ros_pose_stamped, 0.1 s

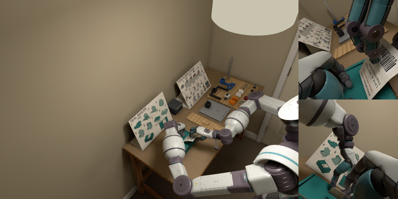R 626 61 144, 55 11 -83, 81 16 56, 18, tips 21 39 153, 30 77 155, 6 77 154. L 740 77 75, 1 0 -100, -24 97 0, 25, tips 21 -35 153, 29 -80 154, 6 -81 154. Base. Camera 35 973 1493, 56 -49 -66, -71 -70 -8
right_pose: {position: {x: 0.6262, y: 0.0613, z: 0.1439}, orientation: {x: 0.607, y: 0.738, z: 0.226, w: 0.188}}
right_gripper: {position: 0.0183}
right_thumb: {thumb_x: 0.0210, thumb_y: 0.0385, thumb_z: 0.1528}
right_index: {index_x: 0.0301, index_y: 0.0770, index_z: 0.1545}
right_middle: {middle_x: 0.0055, middle_y: 0.0774, middle_z: 0.1540}
left_pose: {position: {x: 0.7403, y: 0.0768, z: 0.0750}, orientation: {x: -0.119, y: 0.993, z: -0.001, w: 0.003}}
left_gripper: {position: 0.0248}
left_thumb: {thumb_x: 0.0209, thumb_y: -0.0349, thumb_z: 0.1533}
left_index: {index_x: 0.0295, index_y: -0.0798, index_z: 0.1545}
left_middle: {middle_x: 0.0058, middle_y: -0.0806, middle_z: 0.1542}
base: {forward: 0.0000, left: 0.0000, turn_left: 0.000}

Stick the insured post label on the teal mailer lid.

right_pose: {position: {x: 0.6266, y: 0.0612, z: 0.1440}, orientation: {x: 0.607, y: 0.738, z: 0.226, w: 0.188}}
right_thumb: {thumb_x: 0.0214, thumb_y: 0.0391, thumb_z: 0.1525}
right_middle: {middle_x: 0.0056, middle_y: 0.0766, middle_z: 0.1540}
left_pose: {position: {x: 0.7382, y: 0.0768, z: 0.0794}, orientation: {x: -0.119, y: 0.993, z: -0.001, w: 0.002}}
left_gripper: {position: 0.0245}
left_thumb: {thumb_x: 0.0204, thumb_y: -0.0352, thumb_z: 0.1532}
left_index: {index_x: 0.0294, index_y: -0.0800, index_z: 0.1545}
left_middle: {middle_x: 0.0057, middle_y: -0.0807, middle_z: 0.1549}
